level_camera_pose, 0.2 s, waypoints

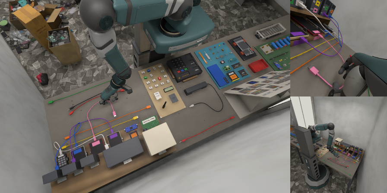R -185 849 305, -2 99 -16, -89 -9 -44, 14, tips 18 27 107, 17 68 108, 6 43 74. Base. Camera 1690, 3 93 38, 100 -3 0
R454712326498599484411491456014t500500500i500500500m500500500 B500500500

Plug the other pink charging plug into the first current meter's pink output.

R456711324503597476406495466014i499500500
